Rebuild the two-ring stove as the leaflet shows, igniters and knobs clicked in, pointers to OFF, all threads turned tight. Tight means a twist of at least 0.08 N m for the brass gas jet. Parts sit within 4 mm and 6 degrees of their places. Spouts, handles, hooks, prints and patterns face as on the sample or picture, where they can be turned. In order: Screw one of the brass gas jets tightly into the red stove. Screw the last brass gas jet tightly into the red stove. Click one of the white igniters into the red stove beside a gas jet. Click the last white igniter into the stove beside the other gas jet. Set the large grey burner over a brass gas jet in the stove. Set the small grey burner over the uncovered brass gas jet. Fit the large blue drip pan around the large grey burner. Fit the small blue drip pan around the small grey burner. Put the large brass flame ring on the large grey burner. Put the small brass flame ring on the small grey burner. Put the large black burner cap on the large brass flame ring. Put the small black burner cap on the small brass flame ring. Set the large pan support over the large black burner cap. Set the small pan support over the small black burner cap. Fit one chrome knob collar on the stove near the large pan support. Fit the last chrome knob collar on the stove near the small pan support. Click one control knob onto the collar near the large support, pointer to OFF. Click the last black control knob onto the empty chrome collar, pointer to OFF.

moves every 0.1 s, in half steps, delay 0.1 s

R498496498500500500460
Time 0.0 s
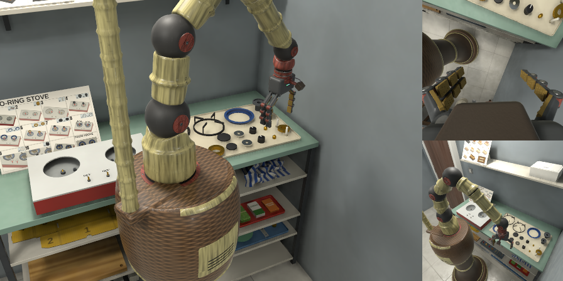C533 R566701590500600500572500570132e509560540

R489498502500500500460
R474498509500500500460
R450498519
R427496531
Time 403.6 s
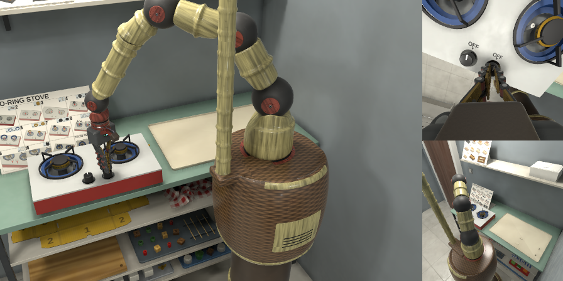C533 R403740568499600500564501577009e466589553

R508514497
R506502497
R504492497
R502490498
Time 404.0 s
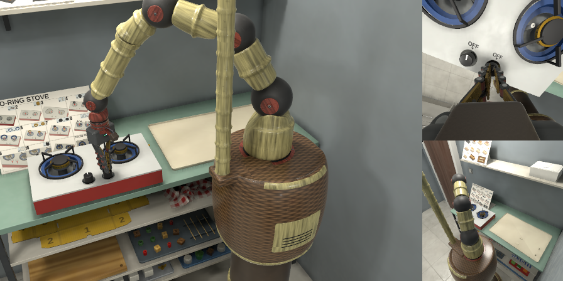C533 R403740568500600500564500577009e466589553

R504490499
hold
hold
hold
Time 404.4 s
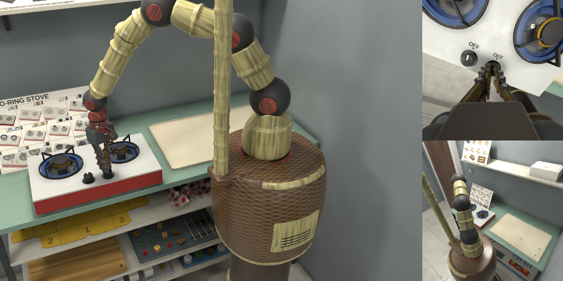C533 R403740568500600500564500577009e467588553

R498476498500500500540
R493454495500500500540
R487424494500500500540
R486406492500500500540
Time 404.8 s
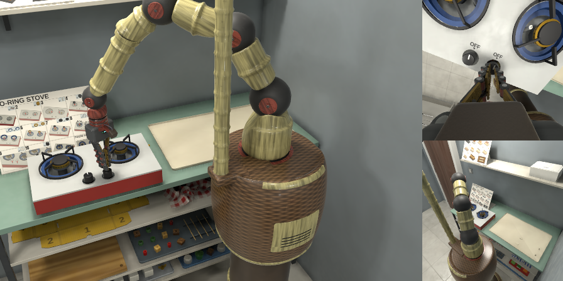C533 R402736568500600500564500577009e469585553

R481386493500500500540
R480380491500500500540
R480382491500500500540
R483390493500500500540
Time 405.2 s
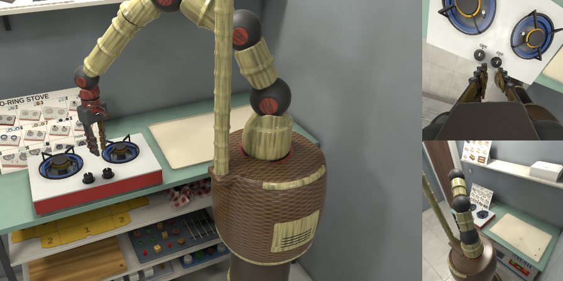C533 R399715567500600500564500577031e476575550

R485412495500500500540
R489434496500500498540
R495460497500500498540
R497476496500500500540
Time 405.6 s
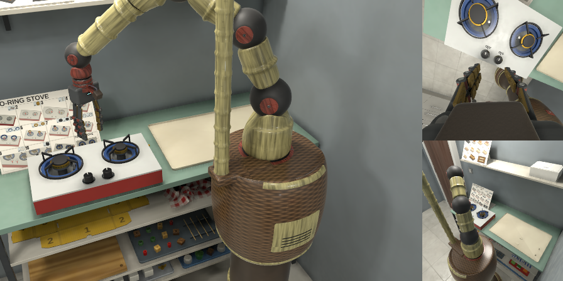C533 R395697565500600500564500577067e481568548

R502490498500500500540
R504494497500500500540
R504496499500500500538
hold
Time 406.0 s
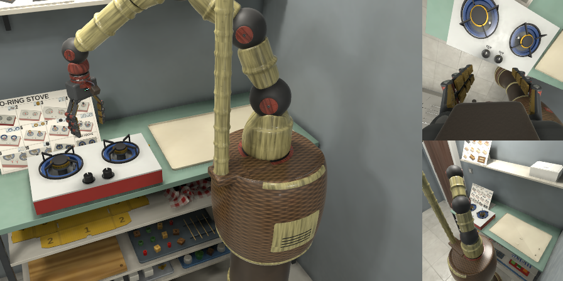C533 R395694565500600500564500577103e482568548

hold
hold
hold
hold
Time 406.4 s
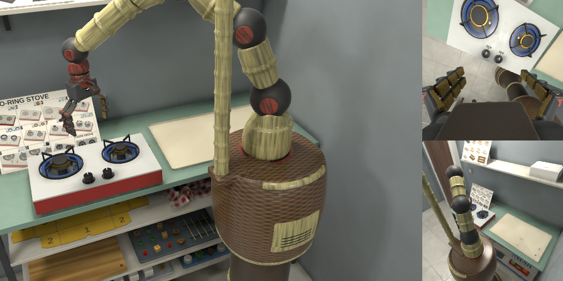C533 R395694565500600500564500577132e482568548

hold
hold
hold
hold
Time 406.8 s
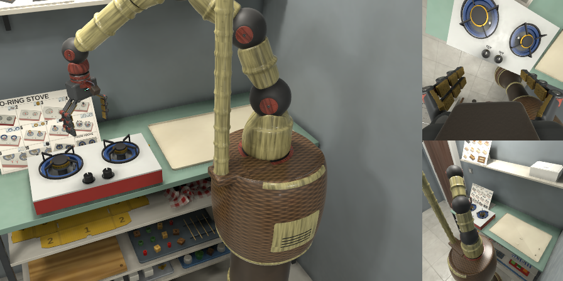C533 R395694565500600500564500577132e482568548

hold
hold
hold
